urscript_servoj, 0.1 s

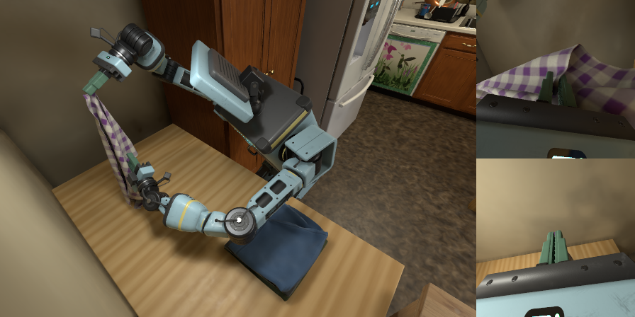R joints 155 30 -70 82 72 -78 40, 630 -137 1325, 87 24 -43, 27 -96 0, 2. L joints 110 15 -83 73 24 32 -58, 608 -134 1043, 9 -94 32, 47 -24 -85, 11. Torso joints 318. Base. Camera 609 633 1644, -38 -61 -69, -84 55 -2
servoj([2.7038, 0.5255, -1.2281, 1.4310, 1.2637, -1.3664, 0.6899]) # right
rq_move(251) # right
servoj([1.9231, 0.2545, -1.4436, 1.2804, 0.4116, 0.5510, -1.0191]) # left
rq_move(229) # left
set_torso([0.318])
set_base([0.000, 0.000, 0.0000])

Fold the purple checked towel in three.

rq_move(248) # right
servoj([1.9208, 0.2525, -1.4445, 1.2749, 0.4098, 0.5555, -1.0193]) # left
rq_move(237) # left
